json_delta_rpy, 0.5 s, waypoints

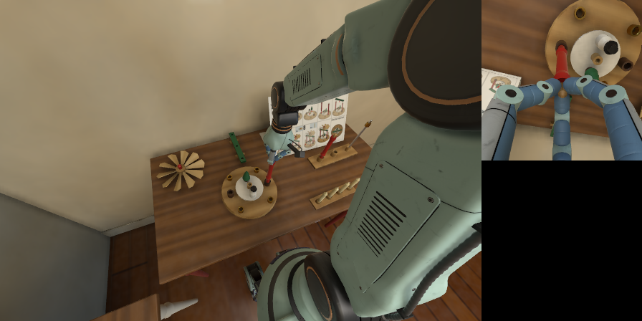R 354 -50 214, -1 1 -100, 27 96 0, 4, tips 0 -9 145, 10 5 146, -8 5 145. Base. Camera 39 186 725, 55 -19 -81, -33 -94 0

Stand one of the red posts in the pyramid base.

{"arm": {"position": {"x": -0.2, "y": 0.2, "z": -22.9}, "rotation": {"roll": 0.0, "pitch": 0.2, "yaw": 0.0}, "grip": 0.00, "thumb": {"thumb_x": 0.0, "thumb_y": 11.0, "thumb_z": -6.6}, "index": {"index_x": -16.9, "index_y": -8.3, "index_z": -9.9}, "middle": {"middle_x": 16.6, "middle_y": -8.4, "middle_z": -10.5}}, "base": {"forward": -0.2, "left": 0.2, "turn_left": 0.0}}
